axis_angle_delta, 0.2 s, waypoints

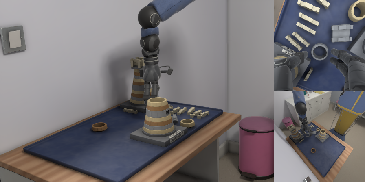R 770 -229 54, 0 0 -100, -42 91 0, 72, tips 0 -48 177, 15 46 178, -15 46 178. Base. Camera -23 945 515, 58 -77 -27, -81 -58 -7

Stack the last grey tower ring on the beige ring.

position: 0.0 0.0 -1.5; rotation: 0.09 -0.89 0.45 0.1; thumb: 0.0 0.0 0.0; index: 0.0 0.0 0.0; middle: 0.0 0.0 0.0
base: 0.0 0.0 0.0
